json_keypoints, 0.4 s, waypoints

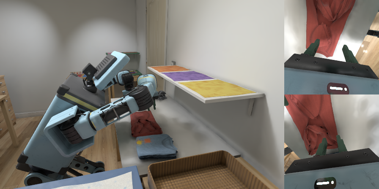R 536 39 140, 16 2 -99, 99 -7 16, 32. L 430 161 131, 17 -9 -98, -98 5 -17, 75. Base. Camera 234 -948 598, 22 92 -33, 97 -24 -1
{"right": {"points": [517.2, 36.7, 258.4, 510.6, 40.3, 135.9, 561.4, 36.9, 143.9]}, "left": {"points": [409.7, 171.9, 248.5, 382.8, 163.2, 122.6, 476.4, 158.4, 138.8]}, "base": [0.0, 0.0, 0.000]}

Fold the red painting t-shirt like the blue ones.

{"right": {"points": [511.8, 52.3, 249.6, 501.5, 52.0, 127.3, 552.5, 48.8, 133.8]}, "left": {"points": [446.1, 230.8, 232.3, 405.5, 214.5, 108.8, 509.9, 209.2, 120.0]}, "base": [-0.1, -0.3, 0.000]}
